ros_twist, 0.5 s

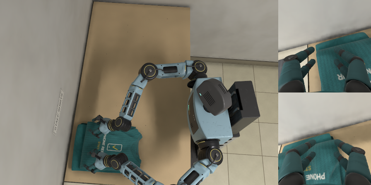R 657 8 131, 75 -16 -64, -33 -93 -15, 45, tips 19 -29 131, 19 32 131, -19 33 131, -19 -33 131. L 682 194 131, 75 -16 -64, -33 -93 -16, 48, tips 19 31 131, 19 -33 131, -19 -33 131, -19 33 131. Base. Camera 453 444 1651, -4 -38 -92, -100 6 1

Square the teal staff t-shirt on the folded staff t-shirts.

right_twist: {linear: {x: 0.021, y: 0.004, z: -0.016}, angular: {x: -0.24, y: -0.05, z: 0.29}}
right_gripper: {position: 0.031}
right_thumb: {thumb_x: 0.000, thumb_y: 0.008, thumb_z: 0.000}
right_index: {index_x: 0.000, index_y: -0.011, index_z: 0.000}
right_middle: {middle_x: 0.000, middle_y: -0.013, middle_z: 0.000}
right_ring: {ring_x: 0.000, ring_y: 0.013, ring_z: 0.000}
left_twist: {linear: {x: 0.021, y: -0.001, z: -0.017}, angular: {x: -0.24, y: -0.06, z: 0.28}}
left_gripper: {position: 0.032}
left_thumb: {thumb_x: 0.000, thumb_y: -0.012, thumb_z: 0.000}
left_index: {index_x: 0.000, index_y: 0.013, index_z: 0.000}
left_middle: {middle_x: 0.000, middle_y: 0.013, middle_z: 0.000}
left_ring: {ring_x: 0.000, ring_y: -0.013, ring_z: 0.000}
cmd_vel: {linear: {x: 0.000, y: 0.000}, angular: {z: 0.000}}
